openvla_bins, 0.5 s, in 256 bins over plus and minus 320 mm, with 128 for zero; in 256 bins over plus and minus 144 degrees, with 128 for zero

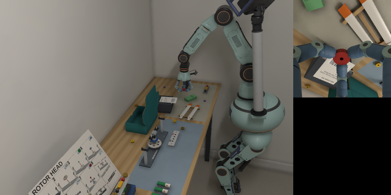R 256 -46 1932, 6 87 49, -15 49 -86, 21, tips 0 -19 132, 16 9 132, -16 9 132. Base. Camera 1040, -6 -87 -48

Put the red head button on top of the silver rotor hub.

111 151 77 126 101 113 11 128 128 128 128 128 128 128 128 128 128 128 128
